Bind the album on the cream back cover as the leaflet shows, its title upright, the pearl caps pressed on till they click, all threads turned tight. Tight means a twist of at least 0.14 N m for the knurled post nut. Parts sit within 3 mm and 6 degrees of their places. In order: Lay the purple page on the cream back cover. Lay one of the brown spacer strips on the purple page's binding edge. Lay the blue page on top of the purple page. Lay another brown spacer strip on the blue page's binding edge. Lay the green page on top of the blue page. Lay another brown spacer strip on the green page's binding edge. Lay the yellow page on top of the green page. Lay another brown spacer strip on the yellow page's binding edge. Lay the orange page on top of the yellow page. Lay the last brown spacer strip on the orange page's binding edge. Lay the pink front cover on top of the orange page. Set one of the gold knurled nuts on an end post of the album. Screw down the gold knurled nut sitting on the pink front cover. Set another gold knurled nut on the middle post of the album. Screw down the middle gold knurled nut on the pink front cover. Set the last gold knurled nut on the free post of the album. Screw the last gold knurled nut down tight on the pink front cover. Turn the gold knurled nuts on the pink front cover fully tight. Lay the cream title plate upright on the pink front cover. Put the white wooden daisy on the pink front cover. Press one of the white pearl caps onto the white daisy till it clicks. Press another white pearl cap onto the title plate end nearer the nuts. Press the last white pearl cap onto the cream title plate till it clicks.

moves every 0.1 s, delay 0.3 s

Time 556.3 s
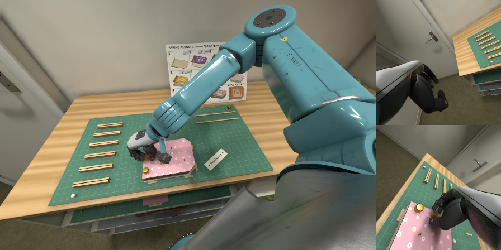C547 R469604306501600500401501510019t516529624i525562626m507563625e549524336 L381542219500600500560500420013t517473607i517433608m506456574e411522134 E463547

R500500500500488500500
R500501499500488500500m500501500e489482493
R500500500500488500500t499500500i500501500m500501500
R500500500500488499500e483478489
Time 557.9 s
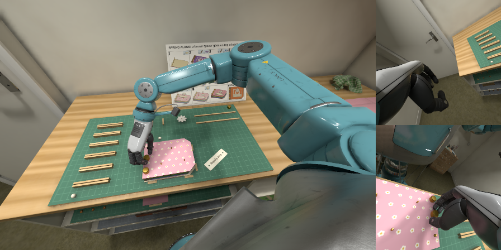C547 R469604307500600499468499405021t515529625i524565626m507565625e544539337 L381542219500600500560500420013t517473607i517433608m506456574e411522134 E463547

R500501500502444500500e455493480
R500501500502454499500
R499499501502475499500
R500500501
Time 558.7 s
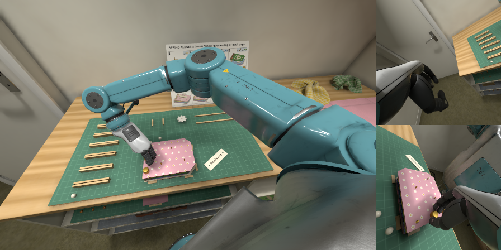C547 R469604307500600499573500432021t515529625i524565626m507565625e515540328 L381542219500600500560500420013t517473607i517433608m506456574e410522134 E463547

R500501500500503500500t500503500i500494500m500495500
R500500500500504500500t500500499i500494500m500499500
R500500500500507500500t501507498i499497499m500497499
R500501500500514500500t502514496i499495497m499495497e509499505
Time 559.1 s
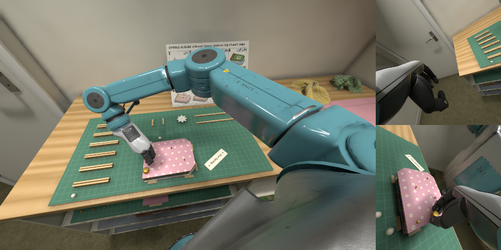C547 R469604307500600500572500430014t515531625i524560626m507561626e516540328 L381542219500600500560500420013t517473607i517433608m506456574e411522134 E463547

R500501500500530500500t502514496m499494497
R500500500500545500500e535499516
R500500500500553500500
R500500500499554501500t501513496i498494498e547495515
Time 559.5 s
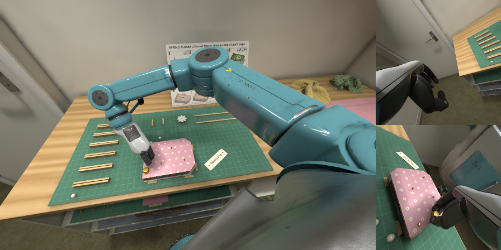C547 R469604307500600500559500419012t515532624i524558625m506560625e518540329 L381542218500600500560500420013t517473607i517433608m506456574e411522134 E463547

R500500500499554501500t501514496i498493498m500493497
R500499500499554501500t502516495i498492498e545487508
R500499501499552500500
R499500501500549500500e526473500
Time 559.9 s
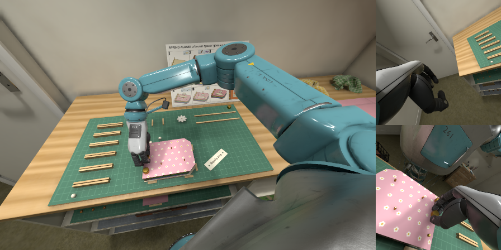C547 R469605307500600500486500401011t515533624i524559625m506560625e534540336 L381542219500600500560500420013t517473607i517433608m506456574e411522134 E463547

R499500500500539501500m500492497
R499499500499527501500
R499499500499520501500e497471494
R499500500500518500500
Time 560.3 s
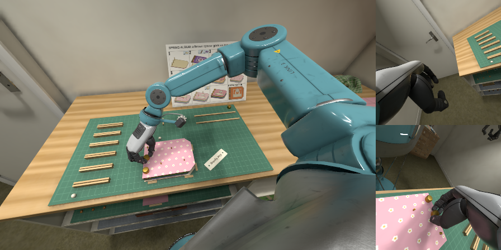C547 R469605307501600501423501436011t515534624i524559626m506561625e549532338 L381542219500600500560500420013t517473607i517433608m506456574e410522134 E463547

R500500500500518500500e485465488
R501500499500519500500e493481493
R501500498499523499500e511517507
R500500499499530500500e521546514
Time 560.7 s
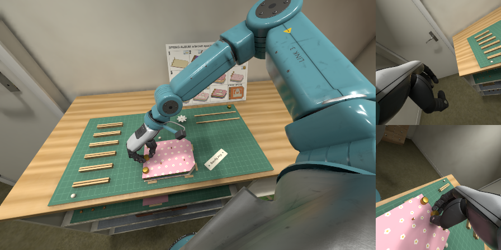C547 R469604307500600500407500462011t515534624i524559626m507560625e549519335 L381542218500600500560500420013t517473607i517433608m506456574e410522134 E463547

R500500501500536500500e514549512
R500500502501543500500
R499500502500550500500
R499500501500554501500e462516498
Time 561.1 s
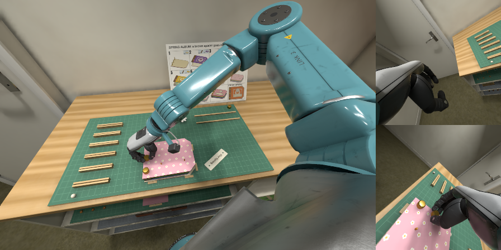C548 R469604306500600499400500499011t514534624i524559626m507561625e551522336 L381542218500600500560500420013t517473607i517433608m506456574e410522134 E463547

R500500501500555501500
R500500501501555500500e446506488
R500500500500555499500e446505484
R500500500500555499500e449495480
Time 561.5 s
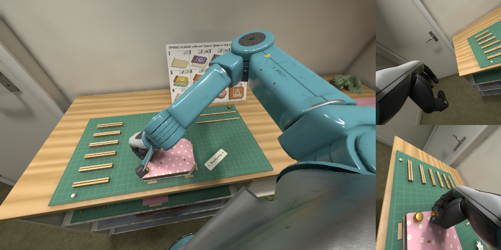C548 R469605307500600499424500565011t515534624i524559626m507561625e544534337 L381542219500600500560500420013t517473607i517433608m506456574e410523134 E463547

R501500500500554499500e455489478
R501500500501539499500
R501500500501518499500t501515495
hold
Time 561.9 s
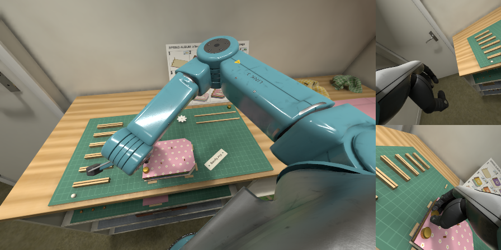C548 R469605307499600499494501600011t515534624i524559626m507561625e523536331 L381542218500600500560500420013t517473607i517433608m506456574e410523134 E463547

hold
R501499499500497499500t501513496
R501499500500490500500t500506499i499497499m500497499
R501498500500473500500t500499500i500501500m500501500e516488508
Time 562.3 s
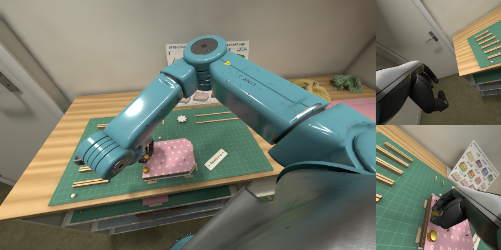C547 R469605307499600500520500598011t515534624i524559626m507560625e515535327 L381542218500600500560500420013t517473607i517433608m506456574e410523134 E463547

R501498500500455500500
R500499500500446500500t500499500i500502500m500502500e540483516
R500499500500444500500t499499500i500502500m500502500
R500499500500444500500t499498500i500503500m500503500e551489513
